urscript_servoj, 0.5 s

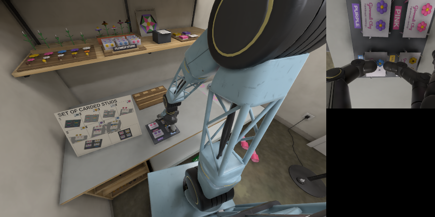R joints -4 8 3 142 0 27 -8, 458 49 821, 6 2 -100, 97 25 7, 12, tips 0 -19 158, 30 113 165, 0 15 160, -30 112 167. Torso joints 344. Base. Camera 18 186 1496, 67 -15 -72, -22 -98 0
servoj([-0.0634, 0.1378, 0.0537, 2.4708, 0.0065, 0.4677, -0.1387])
rq_move(236)
set_thumb([0.000, -0.019, 0.158])
set_index([0.030, 0.113, 0.165])
set_middle([0.000, 0.015, 0.160])
set_ring([-0.030, 0.112, 0.167])
set_torso([0.344])
set_base([0.000, 0.000, 0.0000])

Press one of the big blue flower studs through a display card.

servoj([-0.0639, 0.1447, 0.0535, 2.4724, 0.0054, 0.4597, -0.1378])
rq_move(255)
set_thumb([0.000, -0.019, 0.157])
set_index([0.030, 0.112, 0.166])
set_middle([0.000, 0.011, 0.158])
set_ring([-0.030, 0.117, 0.163])
set_base([0.000, 0.000, -0.0001])
